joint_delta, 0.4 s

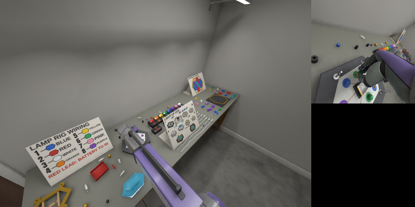R joints -27 82 117 -34 -64 67, 682 227 925, 0 0 -100, 87 -50 0, 6, tips 15 37 122, 24 58 122, 6 58 123, -8 29 64, -17 31 57. Torso joints 706. Base. Camera 42 154 1703, 80 -17 -57, -21 -98 0

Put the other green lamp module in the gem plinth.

R500487503497511508494t499506498i500498499m500495498r500500499l501500501 B500500500
